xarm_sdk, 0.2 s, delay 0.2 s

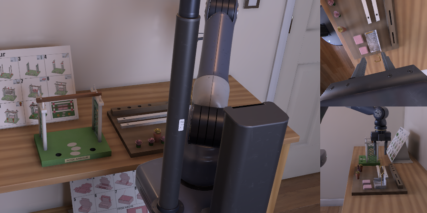R 561 -271 230, 0 0 -100, 100 2 0, 46. Base. Camera -956 584 1021, 80 -34 -49, -35 -93 8
arm.set_servo_cartesian([561.4, -271.2, 230.0, -179.8, -0.2, 91.2])
arm.set_gripper_position(356)
base.move(0.0, 0.0, 0.0)

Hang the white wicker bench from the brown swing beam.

arm.set_servo_cartesian([565.2, -318.4, 211.6, -179.8, 0.1, 91.1])
base.move(0.2, -0.1, 0.0)
